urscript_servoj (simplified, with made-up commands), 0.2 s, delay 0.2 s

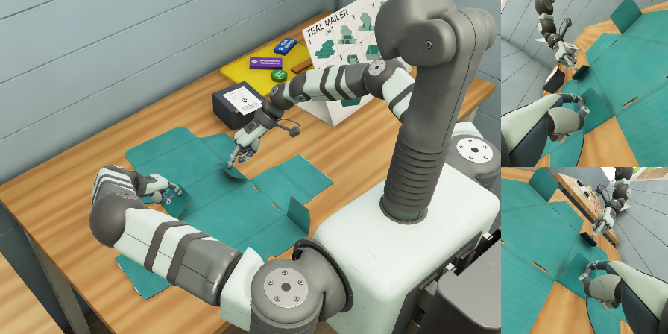R joints 94 26 49 59 12 -41 -102, 602 -138 41, 0 8 -100, 26 96 8, 0, tips 28 65 79, 24 92 102, 5 34 54, -9 32 49. L joints 95 25 47 61 10 -39 -99, 603 128 44, 1 -6 -100, -26 96 -7, 0, tips 28 -66 80, 24 -93 102, 4 -34 54, -9 -31 49. Torso joints 714. Base. Camera -196 485 1010, 56 -44 -70, -62 -78 0
right: servoj([1.6320, 0.4563, 0.8571, 1.0368, 0.2169, -0.7072, -1.7773])
right: rq_move(255)
right: set_thumb([0.028, 0.065, 0.079])
right: set_index([0.024, 0.092, 0.102])
right: set_middle([0.005, 0.034, 0.054])
right: set_ring([-0.009, 0.032, 0.049])
left: servoj([1.6594, 0.4315, 0.8120, 1.0617, 0.1735, -0.6794, -1.7344])
left: rq_move(255)
left: set_thumb([0.028, -0.066, 0.080])
left: set_index([0.024, -0.093, 0.102])
left: set_middle([0.004, -0.034, 0.054])
left: set_ring([-0.009, -0.031, 0.049])
set_torso([0.714])
set_base([0.000, 0.000, 0.0000])

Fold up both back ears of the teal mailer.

right: servoj([1.5812, 0.4020, 0.8535, 0.9982, 0.1925, -0.6759, -1.7619])
right: set_index([0.024, 0.094, 0.101])
right: set_ring([-0.008, 0.032, 0.050])
left: servoj([1.6016, 0.3819, 0.8154, 1.0167, 0.1430, -0.6524, -1.7201])
left: set_thumb([0.027, -0.066, 0.079])
left: set_index([0.025, -0.094, 0.101])
left: set_ring([-0.008, -0.031, 0.050])
